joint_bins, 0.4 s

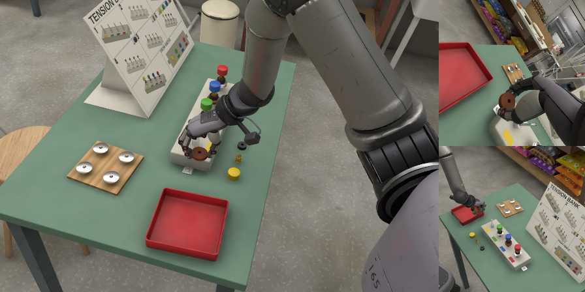R joints 143 18 -52 130 -67 46 32, 327 -397 104, 0 0 -100, 99 -12 0, 29, tips 12 18 104, 20 60 105, 5 60 105, -8 35 48. Torso joints 774. Base. Camera 399 200 724, -13 -70 -70, -99 9 10

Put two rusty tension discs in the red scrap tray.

96 126 171 144 169 149 69 44 128 128 128 128 128 128 128 128 128 128 128 128 128 128 128 128
